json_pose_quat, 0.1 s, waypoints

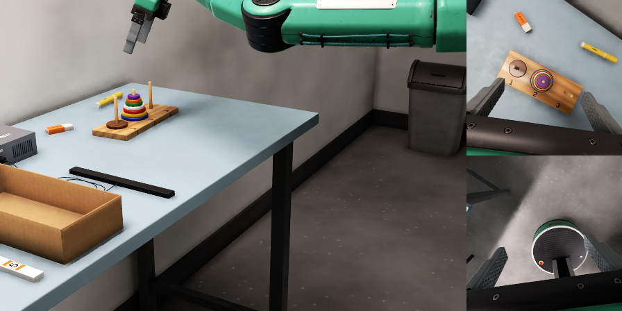R 575 58 316, 0 0 -100, 0 -100 0, 110. L 653 797 198, 15 35 -92, 92 -38 0, 110. Camera -890 985 510, 90 -25 -36, -26 -96 0
{"right": {"position": [0.575, 0.058, 0.316], "rotation": [0.001, 1.000, 0.000, -0.001], "gripper": 0.110}, "left": {"position": [0.653, 0.797, 0.198], "rotation": [0.107, -0.815, -0.546, -0.163], "gripper": 0.110}}

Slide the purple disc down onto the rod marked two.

{"done": true}
